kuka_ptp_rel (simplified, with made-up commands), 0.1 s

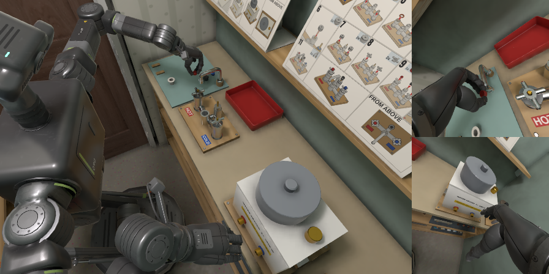R joints 89 82 -60 138 -102 86 -125, 362 -293 237, 0 0 -100, 100 0 0, 96, tips 15 -12 123, 21 106 124, 4 106 125, -13 107 122, -28 104 102. L joints 111 87 -108 122 57 -71 66, 426 422 138, 0 0 -100, -91 -43 0, 11, tips 15 -31 124, 24 -57 125, 6 -58 125, -10 -43 56, -22 -42 51. Torso joints 258. Base. Camera 347 -406 834, 8 56 -82, 99 -17 -2

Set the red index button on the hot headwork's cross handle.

R: PTP_REL {A1 -0.18, A2 0.03, A3 -0.14, A4 0.03, A5 -0.20, A6 -0.17, A7 0.03}
L: PTP_REL {A1 0.03, A2 -2.71, A3 0.50, A4 1.68, A5 0.11, A6 -2.32, A7 3.70}
L: GRIP(0.0)
SET_torso({t1 1.0})
